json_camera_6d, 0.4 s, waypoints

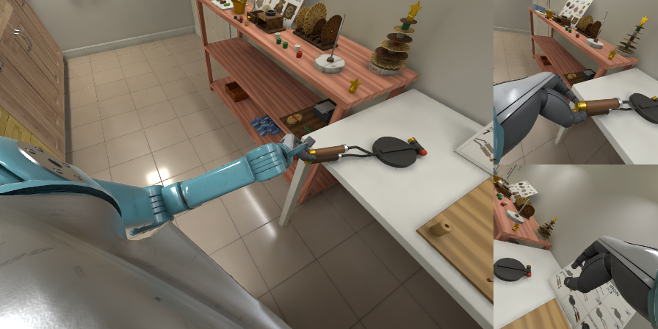R 524 -22 308, 21 17 96, 37 -93 8, 12, tips 15 28 124, 15 67 126, 6 44 74. L 184 -30 598, 81 28 52, 21 68 -70, 7, tips 15 -32 124, 15 -63 125, 6 -44 70. Base. Head 38 52. Camera 521, 0 -61 -79
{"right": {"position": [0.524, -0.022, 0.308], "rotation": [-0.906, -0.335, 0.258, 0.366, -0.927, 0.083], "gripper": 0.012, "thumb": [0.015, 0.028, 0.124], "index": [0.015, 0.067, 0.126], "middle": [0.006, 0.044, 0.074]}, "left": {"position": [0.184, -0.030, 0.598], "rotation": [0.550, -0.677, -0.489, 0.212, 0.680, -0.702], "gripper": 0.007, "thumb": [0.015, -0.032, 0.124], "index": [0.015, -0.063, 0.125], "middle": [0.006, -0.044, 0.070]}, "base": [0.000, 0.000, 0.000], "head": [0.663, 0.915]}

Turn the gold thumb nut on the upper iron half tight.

{"right": {"position": [0.523, -0.022, 0.308], "rotation": [-0.906, -0.335, 0.258, 0.366, -0.927, 0.082], "gripper": 0.012, "thumb": [0.015, 0.028, 0.125], "index": [0.016, 0.067, 0.126], "middle": [0.006, 0.044, 0.074]}, "left": {"position": [0.184, -0.031, 0.596], "rotation": [0.682, -0.071, -0.728, 0.164, 0.985, 0.057], "gripper": 0.000, "thumb": [0.016, -0.043, 0.121], "index": [0.017, -0.051, 0.122], "middle": [0.006, -0.044, 0.066]}, "base": [0.000, 0.000, 0.000], "head": [0.664, 0.915]}
